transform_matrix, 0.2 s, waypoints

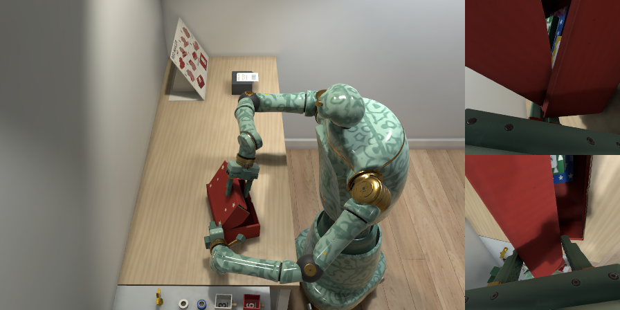R 527 54 177, 29 36 -88, -94 -6 -34, 62. L 628 96 57, 7 -95 -30, -1 30 -95, 0. Base. Camera 682 1051 1389, -10 -70 -71, -99 16 -2
right matrix: 0.177 -0.940 0.293 0.527 -0.930 -0.062 0.363 0.054 -0.323 -0.337 -0.885 0.177; gripper: 0.062
left matrix: -0.998 -0.012 0.067 0.628 -0.067 0.301 -0.951 0.096 -0.009 -0.953 -0.301 0.057; gripper: 0.000
base: 0.000 0.000 0.000

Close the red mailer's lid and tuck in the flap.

right matrix: 0.205 -0.906 0.370 0.517 -0.929 -0.060 0.366 0.056 -0.309 -0.419 -0.854 0.147; gripper: 0.059
left matrix: -0.998 -0.016 0.064 0.627 -0.066 0.314 -0.947 0.095 -0.005 -0.949 -0.314 0.057
